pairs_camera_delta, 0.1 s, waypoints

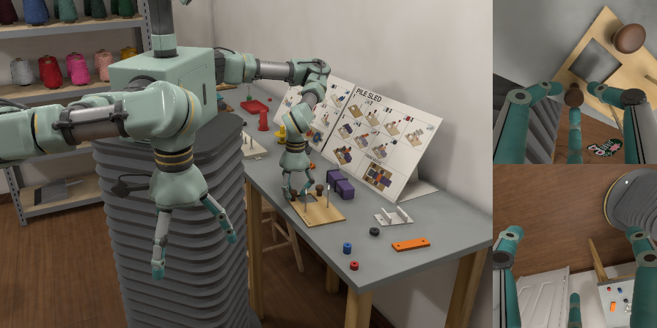R -108 134 739, 3 90 44, 37 -42 83, 142, tips 0 -82 147, 71 41 147, -71 41 147. L 152 90 1382, 1 90 43, 99 3 -10, 40, tips 0 28 146, 24 -14 146, -24 -14 147. Base. Camera 732, -3 -90 -44

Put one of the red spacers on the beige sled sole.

R: position x=+0 y=+0 z=+0 rotation rx=-0.1 ry=+0.0 rz=+0.0 | L: position x=+1 y=-15 z=-8 grip=+1 thumb thumb_x=+0 thumb_y=+0 thumb_z=+0 index index_x=+0 index_y=+0 index_z=+1 middle middle_x=+0 middle_y=+0 middle_z=+0 | base forward=+0 left=+0 turn_left=+0.0
